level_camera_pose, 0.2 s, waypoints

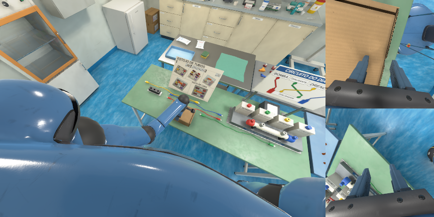R 722 679 -103, 31 94 15, -84 34 -42, 46. L 128 812 368, -3 100 -6, -46 -7 -88, 51. Base. Camera 1714, 0 88 48, 100 0 0
R680670224531594515416534458046 L532703342497600494454493412051 B500500500

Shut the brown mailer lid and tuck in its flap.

R680670224531594515416534459046 L533696343498600495451494413012
